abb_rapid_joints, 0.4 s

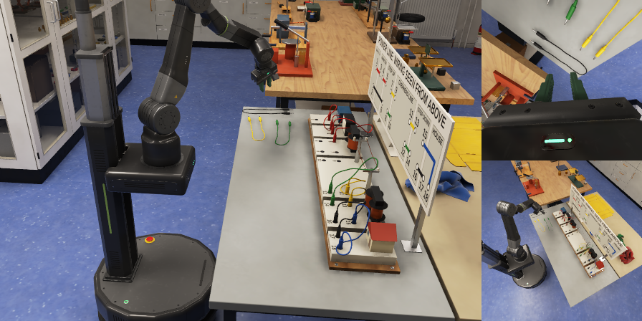R joints -45 29 86 28 41 77, 444 400 170, 9 52 -85, -74 -53 -40, 30. Torso joints 425. Base. Camera 452 -1514 854, -5 87 -49, 100 7 2
MoveAbsJ [-44.9,29.1,85.9,28.1,41.4,77.2], vmax, fine, tool0;
g_MoveTo 29.8;
Set_torso [424.9];
Set_base [0.0,0.0,0.0];

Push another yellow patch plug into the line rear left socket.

MoveAbsJ [-37.7,37.8,87.3,55.0,43.9,71.5], vmax, fine, tool0;
Set_base [0.0,-0.2,0.0];
